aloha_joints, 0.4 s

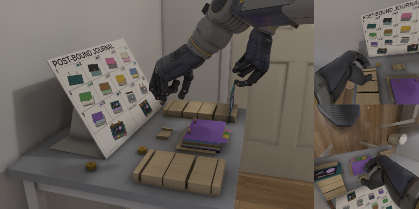R joints 21 104 -104 99 84 -63 -52, 492 -48 192, 66 -33 -67, -34 67 -66, 26, tips 15 27 125, 23 67 126, 6 67 126, -10 40 66, -21 39 60. L joints 42 90 -97 85 62 -52 79, 630 161 191, 9 -33 -94, -95 -30 1, 26, tips 15 -26 124, 24 -67 125, 7 -67 126, -10 -41 66, -22 -39 60. Torso joints 598. Base. Camera 445 814 414, 30 -89 -34, -95 -31 -3
[0.729, 1.576, -1.699, 1.481, 1.076, -0.900, 1.386, 0.27, 0.015, -0.026, 0.124, 0.024, -0.067, 0.125, 0.007, -0.067, 0.126, -0.010, -0.041, 0.066, -0.022, -0.039, 0.060, 0.358, 1.824, -1.812, 1.726, 1.475, -1.092, -0.908, 0.27, 0.015, 0.027, 0.125, 0.023, 0.067, 0.126, 0.006, 0.067, 0.126, -0.010, 0.040, 0.066, -0.021, 0.039, 0.060, 0.598, 0.000, 0.000, 0.000]

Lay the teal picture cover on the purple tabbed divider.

[0.729, 1.575, -1.699, 1.480, 1.075, -0.900, 1.387, 0.27, 0.015, -0.026, 0.124, 0.024, -0.068, 0.125, 0.007, -0.067, 0.126, -0.010, -0.041, 0.066, -0.021, -0.039, 0.060, 0.514, 1.837, -1.745, 1.779, 1.446, -1.064, -0.571, 0.26, 0.015, 0.027, 0.125, 0.023, 0.068, 0.126, 0.006, 0.067, 0.126, -0.010, 0.040, 0.065, -0.021, 0.039, 0.060, 0.598, 0.000, 0.000, 0.000]
